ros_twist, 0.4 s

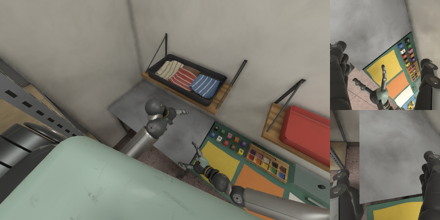R 367 -25 141, 43 73 -53, 90 -35 26, 126, tips 0 -76 145, 23 74 147, 0 74 146, -23 74 147. L 462 113 336, 43 -26 -87, 59 -65 48, 126, tips 0 76 145, 23 -74 147, 0 -74 147, -23 -74 147. Base. Head 23 54. Camera 120 27 913, 53 23 -81, 39 -92 0

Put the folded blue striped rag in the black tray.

right_twist: {linear: {x: 0.000, y: 0.000, z: 0.000}, angular: {x: 0.00, y: 0.00, z: 0.00}}
right_gripper: {position: 0.126}
right_thumb: {thumb_x: 0.000, thumb_y: 0.000, thumb_z: 0.000}
right_index: {index_x: 0.000, index_y: 0.000, index_z: 0.000}
right_middle: {middle_x: 0.000, middle_y: 0.000, middle_z: 0.000}
right_ring: {ring_x: 0.000, ring_y: 0.000, ring_z: 0.000}
left_twist: {linear: {x: -0.001, y: 0.000, z: -0.007}, angular: {x: 0.01, y: 0.01, z: 0.00}}
left_gripper: {position: 0.126}
left_thumb: {thumb_x: 0.000, thumb_y: 0.000, thumb_z: 0.000}
left_index: {index_x: 0.000, index_y: 0.000, index_z: 0.000}
left_middle: {middle_x: 0.000, middle_y: 0.000, middle_z: 0.000}
left_ring: {ring_x: 0.000, ring_y: 0.000, ring_z: 0.000}
cmd_vel: {linear: {x: 0.000, y: 0.000}, angular: {z: 0.000}}
head: {pan: 0.00, tilt: 0.00}
